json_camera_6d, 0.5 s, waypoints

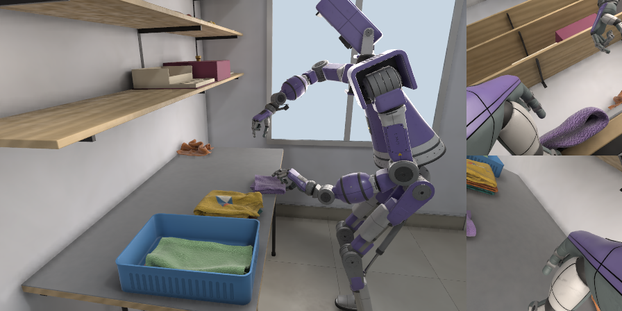R 140 -109 1604, -9 96 25, -88 4 -48, 28, tips 15 17 124, 15 76 125, 6 44 74, -10 40 66. L 195 116 1332, -78 29 55, 40 91 9, 34, tips 15 -12 124, 15 -79 125, 6 -43 74, -10 -40 66. Base. Camera 569, -3 -95 -32
{"right": {"position": [0.140, -0.109, 1.604], "rotation": [0.469, 0.263, -0.843, -0.878, 0.039, -0.477], "gripper": 0.028, "thumb": [0.015, 0.017, 0.124], "index": [0.015, 0.076, 0.125], "middle": [0.006, 0.044, 0.074], "ring": [-0.010, 0.040, 0.066]}, "left": {"position": [0.195, 0.116, 1.332], "rotation": [0.477, -0.294, 0.828, 0.402, 0.911, 0.091], "gripper": 0.034, "thumb": [0.015, -0.012, 0.124], "index": [0.015, -0.079, 0.125], "middle": [0.006, -0.043, 0.074], "ring": [-0.010, -0.040, 0.066]}, "base": [0.000, 0.000, 0.000]}

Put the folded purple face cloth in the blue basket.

{"right": {"position": [0.140, -0.109, 1.604], "rotation": [0.469, 0.263, -0.843, -0.878, 0.039, -0.477], "gripper": 0.028, "thumb": [0.015, 0.018, 0.124], "index": [0.015, 0.076, 0.125], "middle": [0.006, 0.044, 0.074], "ring": [-0.010, 0.040, 0.066]}, "left": {"position": [0.197, 0.121, 1.333], "rotation": [0.477, -0.292, 0.829, 0.472, 0.881, 0.038], "gripper": 0.021, "thumb": [0.015, -0.022, 0.124], "index": [0.015, -0.069, 0.125], "middle": [0.006, -0.043, 0.074], "ring": [-0.010, -0.040, 0.066]}, "base": [0.000, 0.000, 0.000]}
